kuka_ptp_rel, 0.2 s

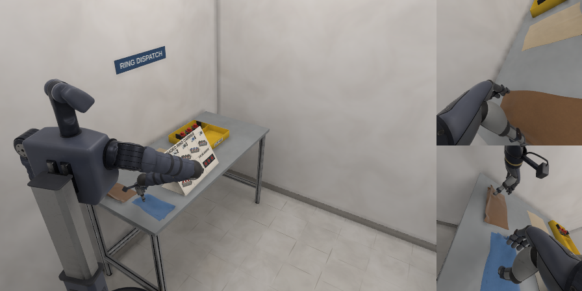R joints 50 37 -105 108 3 -46 64, 396 -48 89, 9 -2 -100, 72 70 5, 50, tips 15 15 124, 21 79 125, 4 79 125, -12 80 122, -28 82 109. L joints 1 10 -17 95 -17 -65 47, 500 213 74, 2 0 -100, -91 -41 -2, 94, tips 15 8 124, 21 -100 126, 4 -102 126, -13 -103 122, -28 -102 104. Torso joints 933. Base. Camera -835 -792 1246, 84 20 -51, 23 -97 0

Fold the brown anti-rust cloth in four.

R: PTP_REL {A1 2.11, A2 1.52, A3 -2.62, A4 0.03, A5 0.85, A6 4.32, A7 -3.93}
L: PTP_REL {A1 0.94, A2 -0.56, A3 -1.62, A4 -1.61, A5 -2.25, A6 -1.02, A7 4.25}
L: GRIP(94.0)
